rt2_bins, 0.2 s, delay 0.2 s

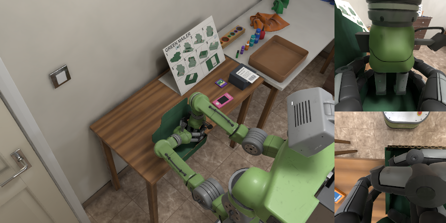R 523 -120 813, 0 -2 -100, -7 100 -2, 2, tips 18 -8 148, 18 11 144, -18 9 143, -18 -10 147. L 523 -114 874, 2 -96 -28, -100 -2 1, 82, tips 18 49 146, 18 -49 147, -18 -48 147, -18 49 146. Base. Camera -10 659 2182, 42 -45 -79, -72 -69 0

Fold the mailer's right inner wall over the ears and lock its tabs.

0 128 128 128 128 128 128 254 128 128 128 128 128 128 128 129 129 128 128 127 128 128 122 128 128 128 90 128 128 128 128 128 128 128 128 128 128 128 128 128 128 128
